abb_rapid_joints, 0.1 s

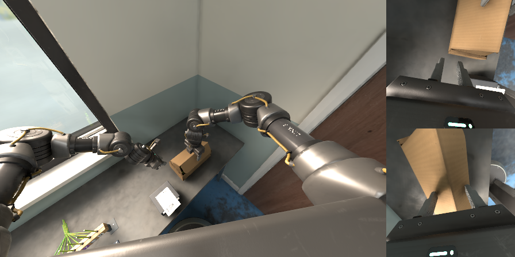R joints 77 8 -111 81 -64 -10 38, 506 -74 132, 3 2 -100, -82 -57 -3, 67. L joints 74 30 -113 104 -36 -26 95, 486 111 141, 24 -35 -91, -83 -56 0, 30. Torso joints 926. Base. Head -9 49. Camera 127 -11 819, 64 -10 -76, -15 -99 0
T_ROB_R: MoveAbsJ [77.1,7.7,-111.0,80.8,-63.9,-10.2,38.3], vmax, fine, tool0;
T_ROB_R: g_MoveTo 67.2;
T_ROB_L: MoveAbsJ [73.6,30.0,-112.6,104.2,-36.1,-25.7,95.1], vmax, fine, tool0;
T_ROB_L: g_MoveTo 30.4;
Set_torso [926.2];
Set_base [0.0,0.0,0.0];
Set_head [-8.6,49.4];

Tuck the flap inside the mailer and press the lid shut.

T_ROB_R: MoveAbsJ [75.5,11.7,-111.0,86.6,-57.3,-18.7,37.7], vmax, fine, tool0;
T_ROB_R: g_MoveTo 55.0;
T_ROB_L: MoveAbsJ [73.6,30.0,-112.6,104.2,-36.1,-25.6,95.1], vmax, fine, tool0;
